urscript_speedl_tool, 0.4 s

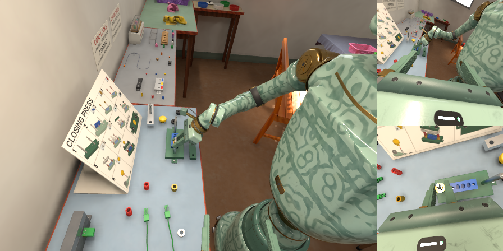R 10 655 567, -64 77 -3, -4 0 100, 21. L 139 424 160, 10 18 98, 99 -10 -9, 110. Base. Camera 738, 7 70 72, 100 -10 0

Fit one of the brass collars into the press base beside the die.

speedl(in_tool([-0.066, -0.002, 0.078, 0.00, 0.00, 0.00]), a=5) # right
rq_move(213) # right
speedl(in_tool([0.000, 0.000, 0.000, 0.00, 0.00, 0.00]), a=5) # left
rq_move(0) # left
set_base([0.000, 0.000, 0.000])
